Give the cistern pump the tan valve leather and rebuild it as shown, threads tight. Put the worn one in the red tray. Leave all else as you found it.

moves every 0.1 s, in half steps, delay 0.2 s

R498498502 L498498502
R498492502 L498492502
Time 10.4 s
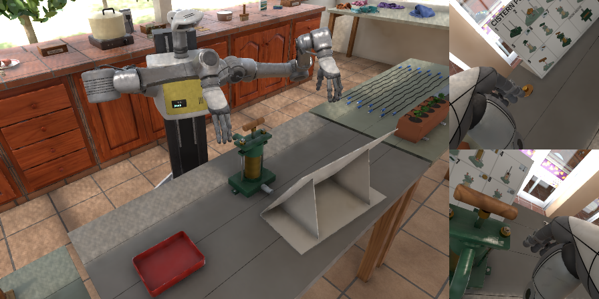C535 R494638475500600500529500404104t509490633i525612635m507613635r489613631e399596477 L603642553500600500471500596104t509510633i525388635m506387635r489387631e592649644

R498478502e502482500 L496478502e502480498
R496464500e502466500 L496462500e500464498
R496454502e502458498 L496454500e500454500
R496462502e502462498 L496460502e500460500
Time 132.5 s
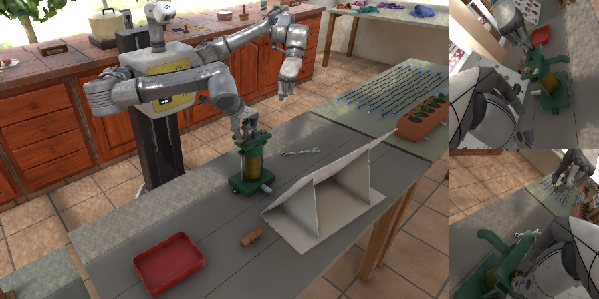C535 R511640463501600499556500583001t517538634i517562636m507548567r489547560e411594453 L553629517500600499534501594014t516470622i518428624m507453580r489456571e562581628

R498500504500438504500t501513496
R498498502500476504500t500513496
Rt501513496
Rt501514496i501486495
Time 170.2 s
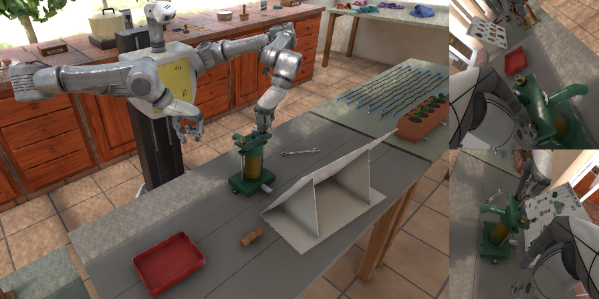C535 R470629448500600501598500518012t515531635i517571636m507547580r489543571e360584457 L531640479501600502557498582000t516462634i517438636m507453572r489456563e558587585

L498498504498406500500t501486496r500499499
L496500504498400498500t501486496r500499499
L496500504500394498500t501486496e458464453
L496500502500390498500t501486495
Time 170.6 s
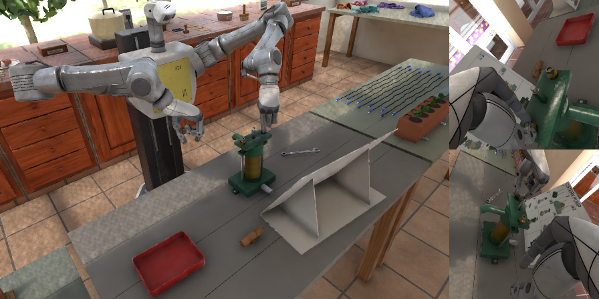C535 R470629448500600501598500518012t515531635i517571636m507547580r489543571e360584457 L531640480500600501492499600001t516462634i517438636m507452568r489454561e553571589

L496500502500390498500t501487495e436468421
L498498502500390498500t501487495
L498498502502390496500t501487496e421482406
L498498500502390496500t501486496
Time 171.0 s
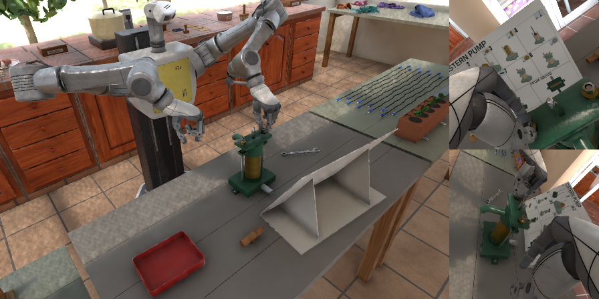C535 R470629448500600500598500518012t515531635i517571636m507547580r489543571e360584457 L531640480499600500426499567001t517461634i517438636m507452568r489454560e543564579

L498500500502390498500t501486496e419504406
L498500502502390498500t501486495e415510408
L498498502504390498500t501486495
L498500502504390500500t501486495e419536414
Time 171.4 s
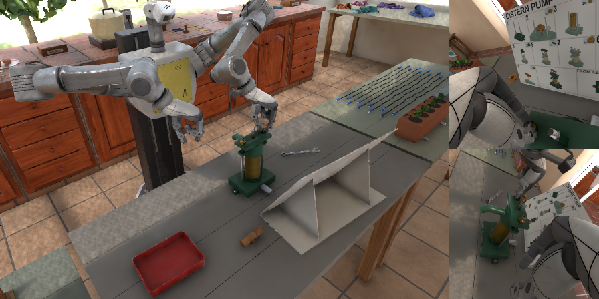C535 R470629448500600500598500518012t515531635i517571636m507547580r489543571e360584457 L531640480499600499400499495001t516462634i517438635m507452568r489454560e528562562

L498500502502400500500t501486496e412532423
L496498500502438498500t501486496
Lt501485495
L500500502500496500500t501487496
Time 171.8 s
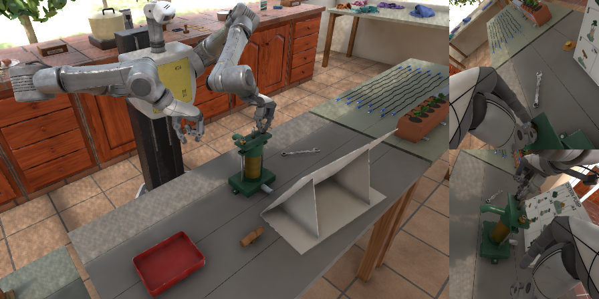C535 R470629448500600500598500518012t515531635i517571636m507547580r489543571e360584457 L531640480499600500431499428001t516462634i517439635m507452568r489454560e511565547

Lt501487496
Lt501487496
Lt500491497i502511496
L500500502500498500500t500497499i500503499
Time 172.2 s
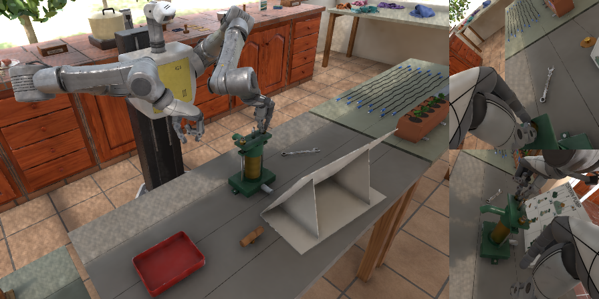C535 R470629448500600500598500518012t515531635i517571636m507547580r489543571e360584457 L530640480500600500439500421000t517461634i517437636m507452568r489454560e509567545

Lt500501500i500499500
L500500502500500500500
L500498502500512500500t500501500e496496500
L500498504500552500500t500501500i500500499
L500498504498592500500t499504500i499497500
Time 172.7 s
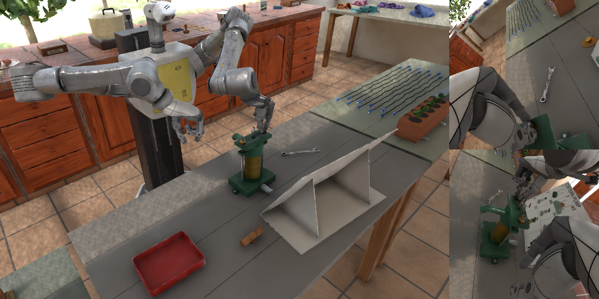C535 R470629448500600501598500518012t515531635i517571636m507547580r489543571e360584457 L530640480500600500440500420003t516462634i517435636m507452568r489454560e509567545

L498498506498614500500t499506500i499494499m500500502r500501504e544446571
L498498506498618500500i499494499m500501508r500501506
L498496504498618500500i500497500m500500506r500501507e567468583
L500498502498618502500i500500501m500500503r500501506
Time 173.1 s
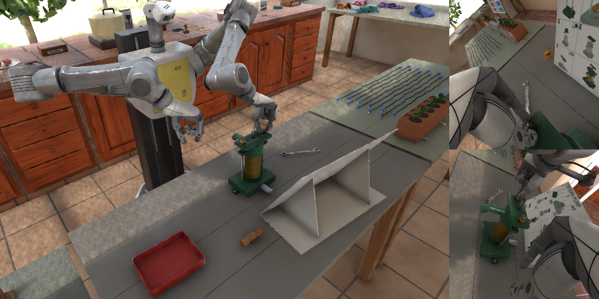C535 R470629448500600501598500518012t515531635i517571636m507547580r489543571e360584457 L531640479500600501407500463008t516466634i516432636m507452568r489454561e513558554

L500498504498618502500i500502500m500502504r500502505e587502590
L500498504498618502500m500502505
L498498506498618502500e587532586
L500498504498616502500r500500501
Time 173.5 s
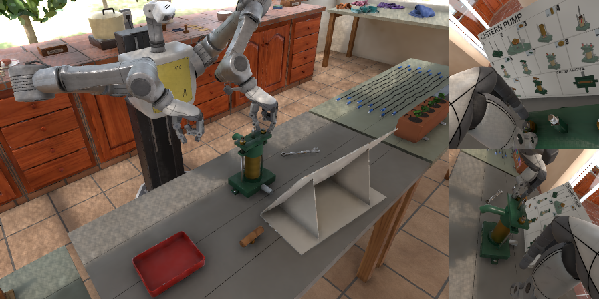C535 R470629448500600501598500518012t515531635i517571636m507547580r489543571e360584457 L530640479500600501410500544012t515469634i516429636m507453575r489456569e528554571

L500496504496606502500m500499501e558536556
L502496502496594502500m500499501
L502496502498588502500e548554520
L500496500498586502500m499499501e567596509
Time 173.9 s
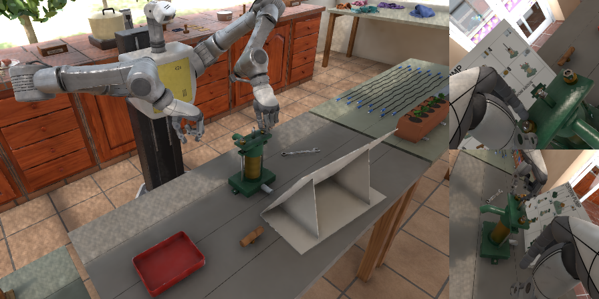C535 R470629448500600500598500518012t515531635i517571636m507547580r489543571e360584457 L530640480501600501470499595011t515469634i516430635m507454579r489457571e543560586

L500498502498588504500e574630496
L504498504500596504500e562650473
L504498506500606502500
L500500504500616502500
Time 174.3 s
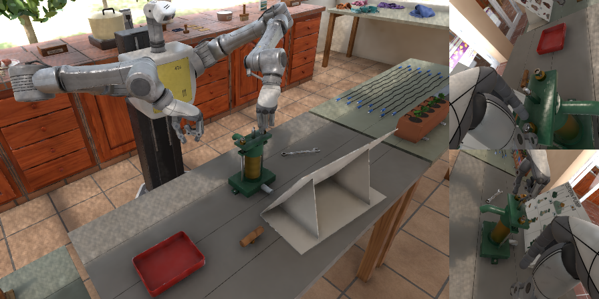C535 R470629448500600500598500518012t515531635i517571636m507547580r489543571e360584457 L530640479502600500532499595011t515469634i516430635m507453580r489457571e555576589

L496498502502618502500
L496498502502618502500
L496498502502618502500e424522371
L496498502504586502500
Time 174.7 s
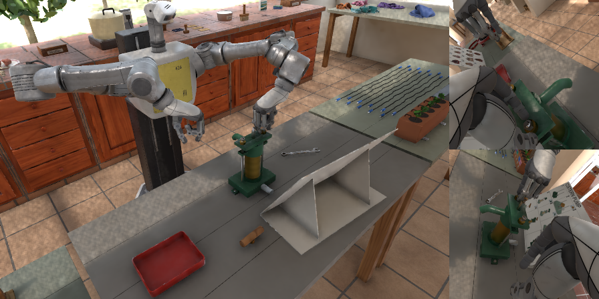C535 R471629448500600500598500518012t515531635i517571636m507547580r489543571e360584457 L531640480501600499589499545011t515469634i516430635m506453580r489457571e557597575

L496496504504540500500
L500498506502510500500
hold
hold
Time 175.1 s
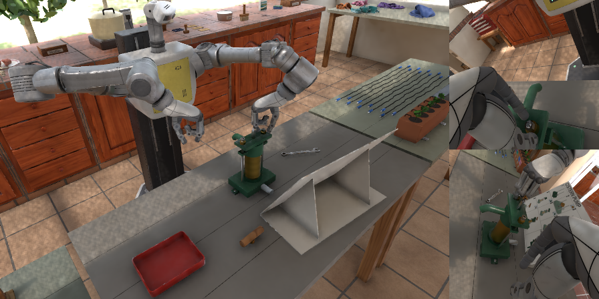C535 R470629448500600501598500518012t515531635i517571636m507547580r489543571e360584457 L530640479500600499599500488011t515469634i516430635m506453580r489457571e546600558

hold
hold
L498498504t500498500i500501500
Lt501496500i501504500
